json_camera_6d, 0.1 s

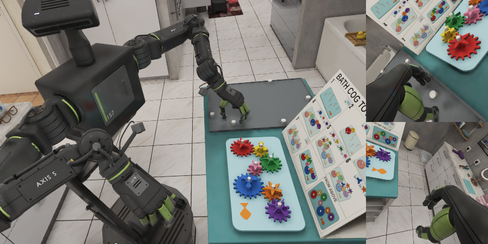R -63 216 623, 12 76 64, 81 30 -50, 45, tips 15 17 124, 24 76 125, 7 77 125, -10 40 66, -22 39 59. L 203 -18 1063, 12 75 65, -91 -18 38, 55, tips 15 -12 124, 24 -82 125, 6 -82 125, -10 -40 66, -21 -39 60. Base. Camera 738, -12 -76 -64
{"right": {"position": [-0.063, 0.216, 0.623], "rotation": [0.572, -0.582, 0.578, 0.812, 0.300, -0.501], "gripper": 0.045, "thumb": [0.015, 0.017, 0.124], "index": [0.024, 0.076, 0.125], "middle": [0.007, 0.077, 0.125], "ring": [-0.010, 0.040, 0.066], "little": [-0.022, 0.039, 0.059]}, "left": {"position": [0.203, -0.018, 1.063], "rotation": [-0.398, 0.634, -0.663, -0.910, -0.178, 0.375], "gripper": 0.055, "thumb": [0.015, -0.012, 0.124], "index": [0.024, -0.082, 0.125], "middle": [0.006, -0.082, 0.125], "ring": [-0.010, -0.040, 0.066], "little": [-0.021, -0.039, 0.060]}, "base": [0.000, 0.000, 0.000]}

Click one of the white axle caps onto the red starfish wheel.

{"right": {"position": [-0.063, 0.217, 0.623], "rotation": [0.572, -0.582, 0.578, 0.812, 0.300, -0.501], "gripper": 0.045, "thumb": [0.015, 0.016, 0.124], "index": [0.024, 0.077, 0.125], "middle": [0.007, 0.077, 0.125], "ring": [-0.010, 0.040, 0.066], "little": [-0.022, 0.039, 0.059]}, "left": {"position": [0.204, -0.013, 1.069], "rotation": [-0.398, 0.633, -0.664, -0.909, -0.178, 0.376], "gripper": 0.039, "thumb": [0.015, -0.024, 0.124], "index": [0.024, -0.070, 0.125], "middle": [0.006, -0.070, 0.125], "ring": [-0.010, -0.040, 0.065], "little": [-0.021, -0.039, 0.060]}, "base": [0.000, 0.000, 0.000]}
